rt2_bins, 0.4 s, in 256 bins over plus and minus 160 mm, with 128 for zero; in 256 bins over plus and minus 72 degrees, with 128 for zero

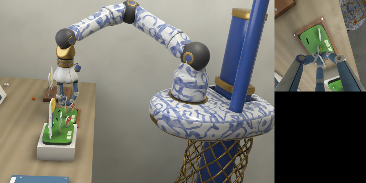R 522 -149 72, -2 2 -100, -24 97 2, 0, tips 0 -6 145, 8 6 146, -6 2 145. Camera 815 1052 622, -42 -83 -36, -91 41 11

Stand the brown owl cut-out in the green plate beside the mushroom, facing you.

0 128 128 126 128 128 131 184 128 128 128 128 128 128 128 128 128
